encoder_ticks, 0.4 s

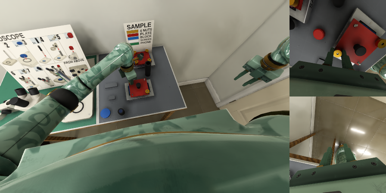R joints -21 59 36 108 109 -126 103, 301 -553 139, 1 0 -100, -87 -49 -1, 37. L joints 55 6 -63 81 88 -124 -149, 462 10 59, -1 0 -100, -96 -30 1, 24. Torso joints 344. Base. Camera 122 -12 574, 39 -8 -92, -19 -98 0
1809,2718,2455,3272,3290,615,3225,37,2669,2119,1330,2966,3051,642,348,24,344,0,0,2048

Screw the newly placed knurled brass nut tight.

1809,2717,2456,3273,3290,615,3226,37,2668,2122,1330,2970,3052,644,544,39,344,0,0,2048
